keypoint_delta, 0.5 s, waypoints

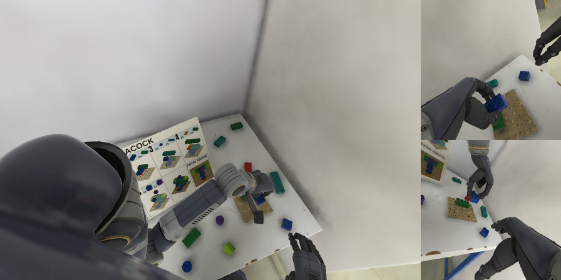R 245 633 63, 10 94 33, 26 -34 90, 96, tips 15 -12 123, 21 106 124, 4 106 125, -13 107 122, -28 104 102. L 171 608 248, 4 100 5, -92 6 -40, 26, tips 15 -27 124, 24 -68 125, 6 -68 125, -10 -42 56, -22 -41 51. Base. Head 33 50. Camera 711, 0 77 64, 100 0 0

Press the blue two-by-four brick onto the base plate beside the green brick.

R500500500500500501500500501t500500500 L507558495506498497481502482t503474491i498513496m499513495r500500500l500500500 B500500500
